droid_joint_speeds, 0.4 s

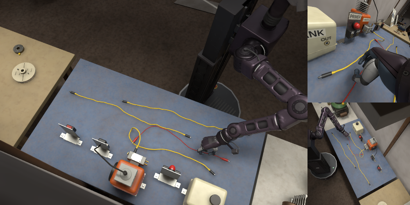R joints 110 15 128 127 -6 -17 -60, 203 -519 58, 22 -27 -94, -77 -64 0, 8, tips 15 25 90, 15 54 92, 5 36 62, -9 33 56, -18 33 49. Torso joints 637. Base. Camera 180 -891 1197, -27 32 -91, 74 68 2

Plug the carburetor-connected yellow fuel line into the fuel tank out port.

[0.01, 0.01, -0.02, 0.04, -0.04, -0.08, -0.03, 0.90, 0.000, 0.000, 0.000, 0.000, 0.000, 0.000, 0.000, 0.000, 0.000, 0.000, 0.000, 0.000, 0.000, 0.000, 0.000, 0.000, 0.000, 0.000, 0.000]
